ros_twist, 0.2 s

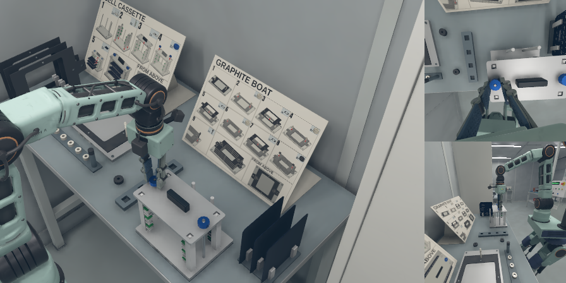R 396 22 188, 0 3 -100, 32 -95 -3, 27. Base. Camera 4 -714 1135, 44 56 -70, 79 -61 1

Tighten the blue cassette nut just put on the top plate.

twist: {linear: {x: 0.003, y: 0.004, z: 0.000}, angular: {x: -0.01, y: 0.05, z: -2.20}}
gripper: {position: 0.000}
cmd_vel: {linear: {x: 0.000, y: 0.000}, angular: {z: 0.00}}
